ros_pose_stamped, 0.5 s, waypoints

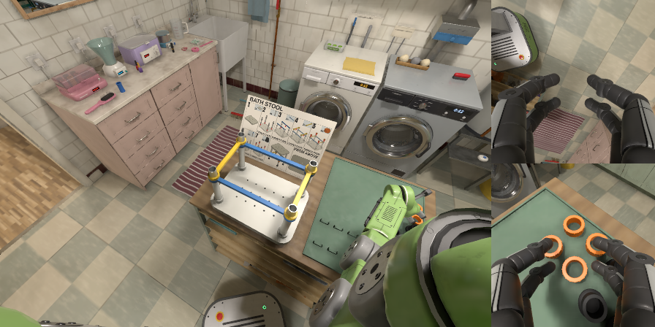R 352 -723 65, 8 -70 -71, -99 -12 0, 50, tips 18 -33 147, 18 33 147, -18 33 147, -18 -34 147. L 163 584 162, 0 0 -100, 26 97 0, 34, tips 18 25 146, 18 -25 146, -18 -25 147, -18 25 147. Base. Head -9 52. Camera 105 -12 821, 61 -10 -79, -17 -99 0
right_pose: {position: {x: 0.3521, y: -0.7233, z: 0.0645}, orientation: {x: 0.692, y: -0.613, z: 0.285, w: 0.254}}
right_gripper: {position: 0.0505}
right_thumb: {thumb_x: 0.0183, thumb_y: -0.0331, thumb_z: 0.1468}
right_index: {index_x: 0.0184, index_y: 0.0333, index_z: 0.1469}
right_middle: {middle_x: -0.0184, middle_y: 0.0333, middle_z: 0.1467}
right_ring: {ring_x: -0.0184, ring_y: -0.0336, ring_z: 0.1465}
left_pose: {position: {x: 0.1627, y: 0.5844, z: 0.1620}, orientation: {x: -0.129, y: -0.992, z: -0.001, w: 0.002}}
left_gripper: {position: 0.0342}
left_thumb: {thumb_x: 0.0182, thumb_y: 0.0251, thumb_z: 0.1465}
left_index: {index_x: 0.0184, index_y: -0.0252, index_z: 0.1464}
left_middle: {middle_x: -0.0184, middle_y: -0.0250, middle_z: 0.1465}
left_ring: {ring_x: -0.0184, ring_y: 0.0250, ring_z: 0.1465}
base: {forward: 0.0000, left: 0.0000, turn_left: 0.000}
head: {pan: -0.166, tilt: 0.908}

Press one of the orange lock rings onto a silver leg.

right_pose: {position: {x: 0.3520, y: -0.7230, z: 0.0342}, orientation: {x: 0.692, y: -0.612, z: 0.286, w: 0.254}}
right_gripper: {position: 0.0507}
right_thumb: {thumb_x: 0.0183, thumb_y: -0.0324, thumb_z: 0.1472}
right_index: {index_x: 0.0184, index_y: 0.0336, index_z: 0.1469}
right_middle: {middle_x: -0.0184, middle_y: 0.0328, middle_z: 0.1467}
right_ring: {ring_x: -0.0184, ring_y: -0.0337, ring_z: 0.1465}
left_pose: {position: {x: 0.1629, y: 0.5841, z: 0.1621}, orientation: {x: -0.129, y: -0.992, z: -0.001, w: 0.002}}
left_gripper: {position: 0.0346}
left_thumb: {thumb_x: 0.0182, thumb_y: 0.0253, thumb_z: 0.1465}
left_index: {index_x: 0.0184, index_y: -0.0255, index_z: 0.1465}
left_middle: {middle_x: -0.0184, middle_y: -0.0247, middle_z: 0.1466}
left_ring: {ring_x: -0.0184, ring_y: 0.0246, ring_z: 0.1466}
base: {forward: 0.0001, left: 0.0000, turn_left: 0.000}
